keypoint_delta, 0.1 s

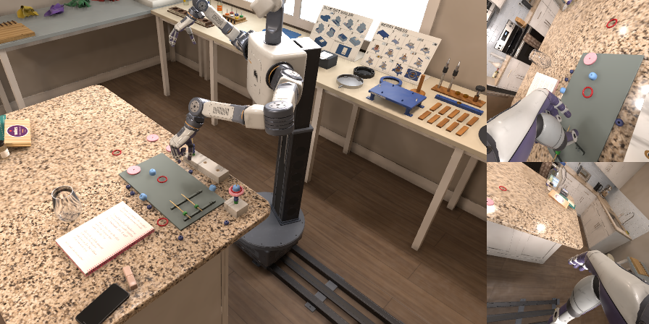R -299 811 2044, 0 100 0, -95 0 -32, 96, tips 15 -12 123, 21 106 124, 4 106 125, -13 107 122, -28 104 102. L -206 944 1211, 16 98 -13, 95 -12 30, 13, tips 15 -27 125, 15 -67 126, 7 -43 74, -10 -40 66, -22 -39 59. Base. Camera 1072, 2 62 79, 100 -3 0

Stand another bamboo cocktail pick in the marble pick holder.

R500500500 L487516481521490473516491462t500501500i500500500m500500500r500500500l500500500 B500500500
